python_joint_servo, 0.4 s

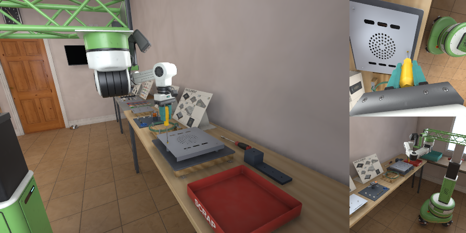R joints -89 84 83 140 -91 -100 -162, 557 103 229, -1 2 -100, -93 -36 0, 27. Torso joints 455. Base. Camera 290 -669 479, 36 89 -29, 92 -39 -5
arm.servo_j([-1.550, 1.459, 1.448, 2.444, -1.588, -1.752, -2.823])
arm.gripper.move(0.027)
torso.move(0.455)
base.move(0.000, 0.000, 0.000)

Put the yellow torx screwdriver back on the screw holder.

arm.servo_j([-1.468, 1.428, 1.383, 2.410, -1.610, -1.818, -2.774])
arm.gripper.move(0.001)
torso.move(0.456)
